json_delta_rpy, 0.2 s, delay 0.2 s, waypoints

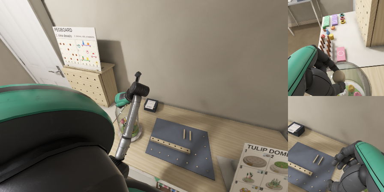R 421 -161 480, -18 38 -91, 91 42 -1, 30, tips 15 24 125, 21 69 126, 4 70 125, -12 70 122, -28 72 109. L 313 437 319, 33 27 -91, 62 -79 -1, 12, tips 16 -28 124, 15 -63 126, 7 -45 62, -10 -43 56, -22 -42 51. Base. Head 42 38. Camera 66 58 717, 58 53 -62, 67 -74 0

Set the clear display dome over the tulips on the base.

{"right": {"position": {"x": -0.6, "y": 0.1, "z": 0.0}, "rotation": {"roll": 0.0, "pitch": -0.1, "yaw": 0.1}, "thumb": {"thumb_x": 0.1, "thumb_y": -0.2, "thumb_z": 0.0}, "index": {"index_x": 0.0, "index_y": 0.4, "index_z": 0.1}, "middle": {"middle_x": 0.0, "middle_y": -0.6, "middle_z": 0.0}, "little": {"little_x": 0.2, "little_y": 0.8, "little_z": 0.0}}, "left": {"position": {"x": -1.3, "y": -0.1, "z": -42.6}, "rotation": {"roll": -0.5, "pitch": -0.2, "yaw": -0.3}, "grip": 0.00, "thumb": {"thumb_x": 3.6, "thumb_y": -30.9, "thumb_z": -12.0}, "index": {"index_x": 6.0, "index_y": 30.8, "index_z": -14.0}, "middle": {"middle_x": 0.0, "middle_y": 0.0, "middle_z": -0.1}, "ring": {"ring_x": 0.7, "ring_y": 0.6, "ring_z": 0.1}, "little": {"little_x": 0.9, "little_y": 1.4, "little_z": 0.5}}, "base": {"forward": -0.1, "left": -0.2, "turn_left": 0.0}}
